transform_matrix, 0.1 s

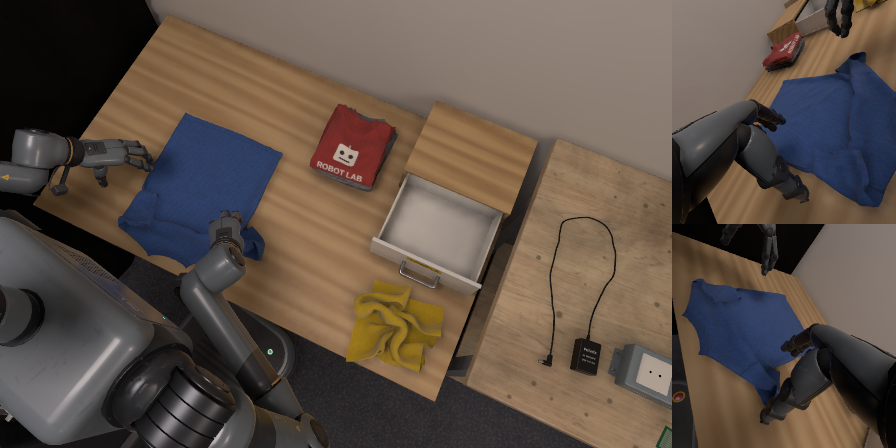R 306 19 142, -1 -1 -100, 67 74 -1, 92, tips 16 -8 123, 28 98 126, 6 102 125, -18 102 121. L 302 338 139, -2 0 -100, -88 47 1, 96, tips 17 11 122, 29 -104 124, 6 -105 125, -18 -105 121. Base. Camera 221 -353 1196, 25 18 -95, 58 -81 0
right matrix: -0.744 0.668 -0.015 0.306 0.668 0.744 -0.006 0.019 0.007 -0.015 -1.000 0.142; gripper: 0.092; thumb: 0.016 -0.008 0.123; index: 0.028 0.098 0.126; middle: 0.006 0.102 0.125; ring: -0.018 0.102 0.121
left matrix: -0.473 -0.881 -0.017 0.302 -0.881 0.473 -0.003 0.338 0.011 0.013 -1.000 0.139; gripper: 0.096; thumb: 0.017 0.011 0.122; index: 0.029 -0.104 0.124; middle: 0.006 -0.105 0.125; ring: -0.018 -0.105 0.121
base: 0.000 0.000 0.000

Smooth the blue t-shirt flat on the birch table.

right matrix: -0.815 0.579 -0.008 0.301 0.579 0.815 0.005 0.040 0.010 0.000 -1.000 0.155; thumb: 0.017 -0.009 0.124; index: 0.029 0.102 0.125
left matrix: -0.551 -0.835 -0.013 0.337 -0.835 0.551 -0.008 0.329 0.014 0.007 -1.000 0.151; index: 0.029 -0.105 0.124; middle: 0.006 -0.106 0.125
